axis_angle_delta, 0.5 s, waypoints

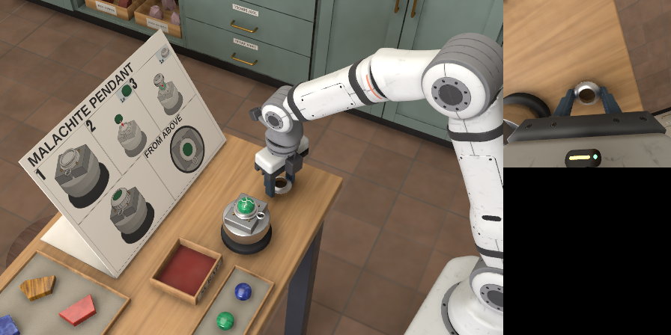R 540 1 17, 0 0 -100, -20 -98 0, 50. Camera 105 712 1039, 38 -53 -76, -81 -59 0

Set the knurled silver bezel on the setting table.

position: 0.0 0.0 0.0; gripper: 6.5
